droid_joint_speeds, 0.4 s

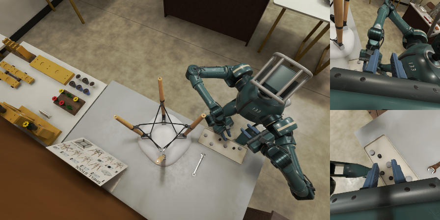R joints 102 22 -92 116 -69 46 -14, 308 109 860, -15 66 -73, 97 23 1, 30. L joints 105 67 -53 113 -31 75 -10, 296 145 1120, 0 -89 -46, -98 -9 17, 28. Torso joints 183. Base. Camera 734 251 2003, -12 -39 -91, -91 41 -6

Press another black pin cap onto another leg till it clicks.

[-0.22, -0.50, -0.25, -0.18, -0.28, -0.30, 0.00, 0.72, 0.00, 0.00, 0.00, 0.00, 0.00, 0.00, 0.00, 0.74, -0.001, 0.000, 0.000, 0.000]
